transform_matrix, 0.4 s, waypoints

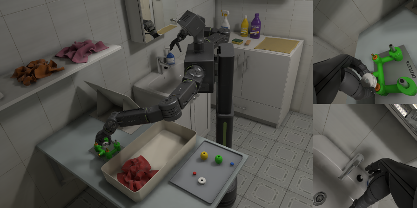R 273 -536 207, 0 0 -100, 90 -43 0, 81, tips 13 -10 103, 18 89 104, 3 90 105, -11 90 102, -24 88 86. L 541 501 108, 0 0 -100, -100 2 0, 31, tips 14 -17 104, 20 -60 105, 5 -61 105, -9 -36 47, -18 -35 43. Base. Camera -35 1464 1038, 22 -80 -55, -98 -18 -11
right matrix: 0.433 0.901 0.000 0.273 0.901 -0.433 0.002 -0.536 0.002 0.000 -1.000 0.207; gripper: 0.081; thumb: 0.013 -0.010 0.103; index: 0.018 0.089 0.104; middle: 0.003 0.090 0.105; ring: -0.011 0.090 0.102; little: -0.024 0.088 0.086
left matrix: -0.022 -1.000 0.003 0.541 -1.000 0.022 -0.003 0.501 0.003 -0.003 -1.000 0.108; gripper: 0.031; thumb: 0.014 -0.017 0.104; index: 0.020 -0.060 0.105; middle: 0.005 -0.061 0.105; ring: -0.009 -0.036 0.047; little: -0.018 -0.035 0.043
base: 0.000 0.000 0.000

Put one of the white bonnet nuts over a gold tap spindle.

right matrix: 0.433 0.901 0.001 0.273 0.901 -0.433 0.002 -0.536 0.002 0.000 -1.000 0.207
left matrix: -0.368 -0.930 0.007 0.540 -0.930 0.368 -0.008 0.504 0.005 -0.009 -1.000 0.102; gripper: 0.016; thumb: 0.014 -0.028 0.102; index: 0.019 -0.053 0.104; middle: 0.005 -0.056 0.103; ring: -0.009 -0.035 0.047
